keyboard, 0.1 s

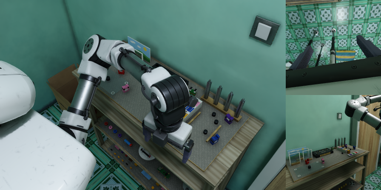R 42 614 345, 0 100 0, 82 0 -57, 110. Base. Camera 946, -3 75 66, 100 4 0

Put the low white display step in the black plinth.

B 16 14 -1.2
